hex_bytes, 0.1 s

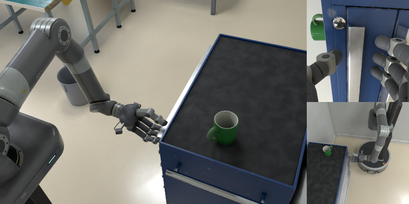R -58 1002 792, 89 12 -44, -10 99 5, 52, tips 0 -39 176, 30 36 178, 0 36 178, -30 36 178. Camera 1062, -6 73 68, 100 9 0

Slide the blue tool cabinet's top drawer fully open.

802800817800800800A7D800800800800800800800800800800800800
